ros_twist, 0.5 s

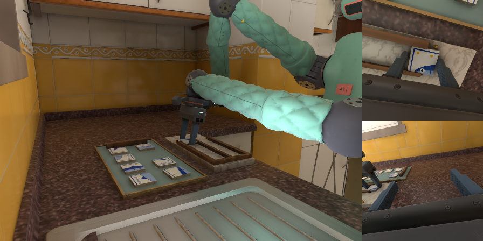R 586 -508 1039, 99 12 -1, 12 -99 7, 110. L 740 -222 943, 21 1 -98, 5 -100 0, 60. Camera 1121 553 1189, -41 -89 -20, -91 42 0

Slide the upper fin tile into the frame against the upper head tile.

right_twist: {linear: {x: 0.001, y: 0.002, z: 0.000}, angular: {x: 0.00, y: 0.00, z: 0.00}}
right_gripper: {position: 0.110}
left_twist: {linear: {x: 0.015, y: 0.006, z: 0.056}, angular: {x: -0.01, y: -0.04, z: -0.09}}
left_gripper: {position: 0.066}
